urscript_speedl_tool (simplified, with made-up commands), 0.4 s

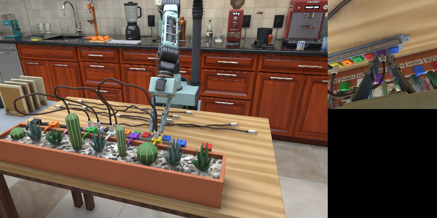R -34 436 786, -17 82 -55, 95 0 -30, 23. Base. Camera 508, -1 42 91, 100 2 0

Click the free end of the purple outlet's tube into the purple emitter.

speedl(in_tool([0.059, -0.042, -0.105, 0.00, 0.05, -0.02]), a=5)
rq_move(213)
set_base([0.000, 0.000, 0.000])
